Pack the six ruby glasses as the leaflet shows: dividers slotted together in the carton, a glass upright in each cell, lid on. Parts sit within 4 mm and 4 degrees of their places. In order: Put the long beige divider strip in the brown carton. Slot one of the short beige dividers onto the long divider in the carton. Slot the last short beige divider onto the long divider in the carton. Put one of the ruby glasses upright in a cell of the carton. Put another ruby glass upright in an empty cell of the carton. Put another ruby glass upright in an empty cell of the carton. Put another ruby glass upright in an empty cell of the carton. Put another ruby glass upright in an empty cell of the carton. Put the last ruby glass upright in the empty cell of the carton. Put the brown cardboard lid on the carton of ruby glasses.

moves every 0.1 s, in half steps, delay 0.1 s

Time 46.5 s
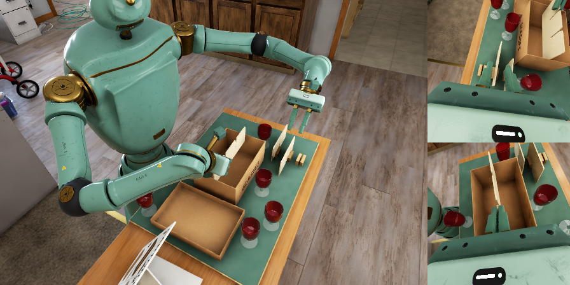C544 R501658392536568563587500450002e412639348 L561658421464569437414500550026e543626517

R500548502
R500542500
R498536500
R498532500
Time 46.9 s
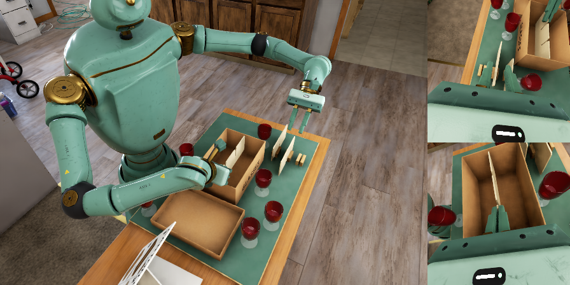C544 R501668392536568563586500450002e411645350 L561658421464569437414500550026e543626517

R498520502
R500506502
hold
hold
L493522491
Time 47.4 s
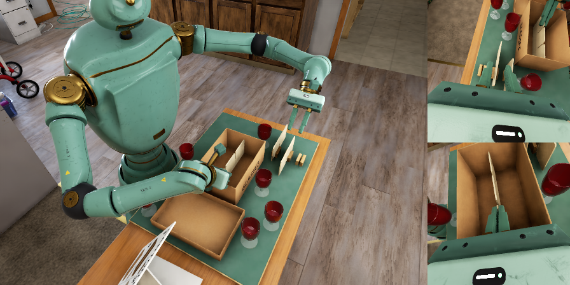C544 R501671392537568563586500450002e410647351 L561658421464569437414500550026e543626517

L487544482500500502500
L487552480
L490548484
L493544491
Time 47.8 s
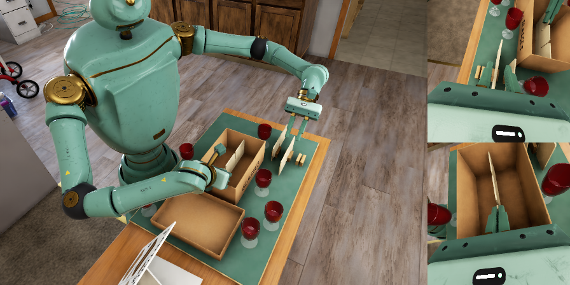C544 R501671392536568563586500450002e410647351 L559666418463568437414499550026e542629515

L498536498
L498522500
hold
hold
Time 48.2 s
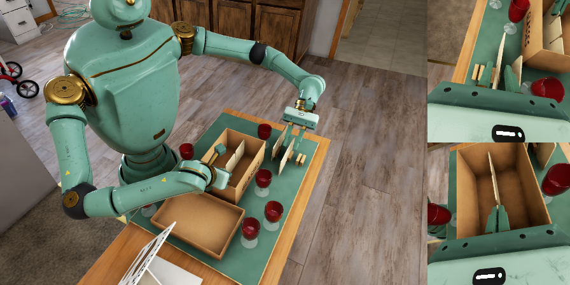C544 R501671392536568563586500450002e410647351 L559674417463568437414499550026e541633514

L500498500500498500474
hold
L500498502500500500500
hold
